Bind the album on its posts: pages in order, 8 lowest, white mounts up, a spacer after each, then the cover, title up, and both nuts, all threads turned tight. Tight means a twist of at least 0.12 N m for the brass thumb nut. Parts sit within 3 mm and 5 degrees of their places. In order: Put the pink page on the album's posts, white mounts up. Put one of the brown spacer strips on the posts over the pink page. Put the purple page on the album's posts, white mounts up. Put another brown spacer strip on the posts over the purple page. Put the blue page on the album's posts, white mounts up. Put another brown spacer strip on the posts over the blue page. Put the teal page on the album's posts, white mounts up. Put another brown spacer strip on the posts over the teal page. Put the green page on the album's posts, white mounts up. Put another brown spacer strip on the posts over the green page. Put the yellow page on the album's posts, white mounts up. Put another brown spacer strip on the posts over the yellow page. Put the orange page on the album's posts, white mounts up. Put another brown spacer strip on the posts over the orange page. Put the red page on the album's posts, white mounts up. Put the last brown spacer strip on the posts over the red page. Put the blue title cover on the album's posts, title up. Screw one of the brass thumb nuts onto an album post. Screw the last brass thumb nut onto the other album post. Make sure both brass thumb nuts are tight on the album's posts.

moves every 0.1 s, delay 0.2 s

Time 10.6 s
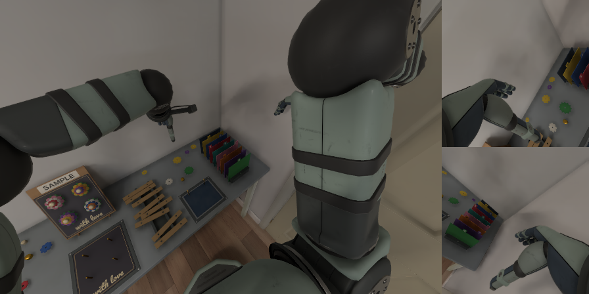C548 R555579353500600500457500590080t513490603i518589604m503590605r489590602e526510289 L454590351500600499542499409081t513510603i518411604m503411605r489410602e438528267 E474548

hold
E504502
E523511
E551524
E574535
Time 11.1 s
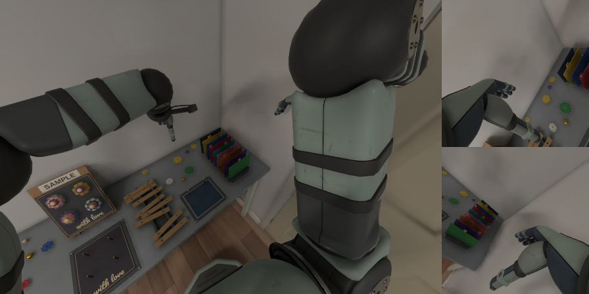C548 R556579352500600500458500591080t513490603i518589604m503590605r489590602e527510289 L455590352500600499542499409081t513510603i518411604m503411605r489410602e439528268 E475548

E576536
E555527
hold
hold
hold
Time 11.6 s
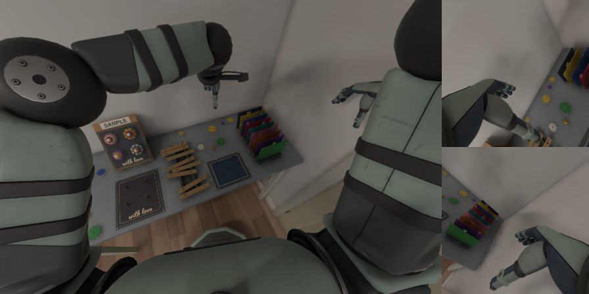C557 R591576330500600500488500599080t513490603i518589604m503590605r489590602e544507279 L495587361500600499511499401081t513510603i518411604m503411605r489410602e454525287 E493557

hold
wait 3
Ri499500500m500496500r500499500
Ri498500500m500476497r500485501
Ri496500500m501455480r501459492
Ri496500500m502455466r502447467
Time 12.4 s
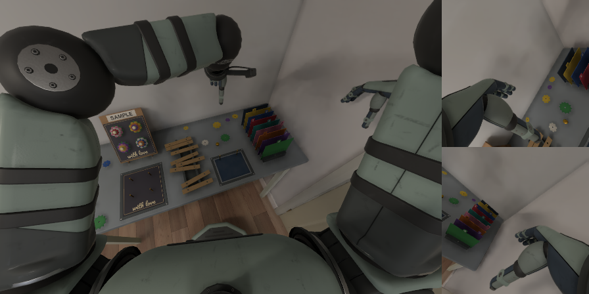C558 R593576328500600500490500600080t513490603i517589604m503587605r489589602e545507278 L498587362500600499509499400081t513510603i518411604m503411605r489410602e455525288 E494557

Rm501473462r502462457
Rm501490476r502484466
hold
Rm500499497r500499494
Rr500500496
